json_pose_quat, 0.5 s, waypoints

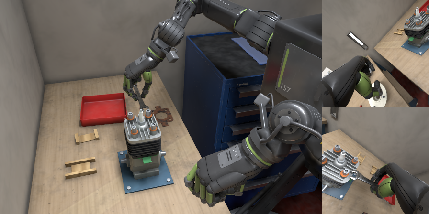R 426 -318 201, 1 -2 -100, 98 -19 1, 9, tips 15 34 124, 24 58 125, 6 59 125, -10 43 56, -22 42 51. L 424 137 233, 0 0 -100, -92 39 0, 18, tips 17 -23 106, 17 -70 108, 6 -44 74, -10 -40 66, -21 -39 60. Base. Camera 659 437 706, -31 -76 -57, -92 38 0
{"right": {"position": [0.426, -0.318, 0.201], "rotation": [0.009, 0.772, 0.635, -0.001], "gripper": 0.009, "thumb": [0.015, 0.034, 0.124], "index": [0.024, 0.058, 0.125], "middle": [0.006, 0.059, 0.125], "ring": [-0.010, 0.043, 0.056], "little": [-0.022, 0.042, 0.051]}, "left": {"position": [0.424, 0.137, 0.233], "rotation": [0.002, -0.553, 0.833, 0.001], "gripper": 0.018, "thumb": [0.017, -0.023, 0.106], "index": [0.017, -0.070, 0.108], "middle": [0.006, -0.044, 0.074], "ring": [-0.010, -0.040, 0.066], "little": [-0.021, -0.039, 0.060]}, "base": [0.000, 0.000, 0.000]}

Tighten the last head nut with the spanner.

{"right": {"position": [0.428, -0.312, 0.201], "rotation": [0.016, 0.769, 0.639, -0.007], "gripper": 0.000, "thumb": [0.016, 0.043, 0.121], "index": [0.023, 0.052, 0.124], "middle": [0.006, 0.054, 0.123], "ring": [-0.011, 0.042, 0.056], "little": [-0.021, 0.041, 0.051]}, "left": {"rotation": [0.001, -0.546, 0.837, 0.001], "middle": [0.007, -0.044, 0.074], "ring": [-0.010, -0.040, 0.065]}, "base": [0.000, 0.000, -0.001]}
